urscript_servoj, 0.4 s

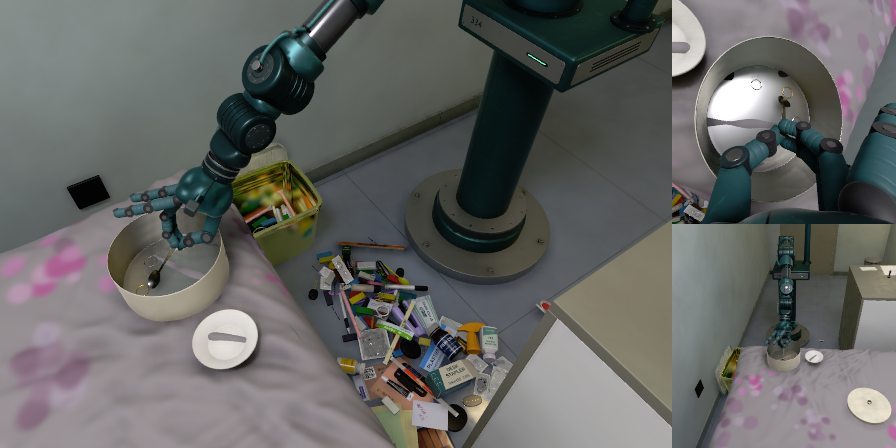R joints -5 79 51 4 9 46, 932 60 643, 65 -1 -76, 56 -67 49, 0, tips 0 -8 143, 35 103 129, 12 1 142, -12 2 142, -35 103 129. Camera 997 676 1346, -35 -54 -77, -84 54 0
servoj([-0.0890, 1.3853, 0.8858, 0.0654, 0.1616, 0.7964])
rq_move(255)
set_thumb([0.000, -0.008, 0.143])
set_index([0.035, 0.103, 0.129])
set_middle([0.012, 0.001, 0.142])
set_ring([-0.012, 0.002, 0.142])
set_little([-0.035, 0.103, 0.129])

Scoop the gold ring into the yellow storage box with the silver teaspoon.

servoj([-0.0879, 1.4183, 0.8509, 0.0641, 0.1033, 0.8017])
set_thumb([0.000, -0.003, 0.139])
set_index([0.035, 0.105, 0.127])
set_middle([0.012, -0.008, 0.135])
set_ring([-0.012, -0.001, 0.141])
set_little([-0.035, 0.105, 0.127])
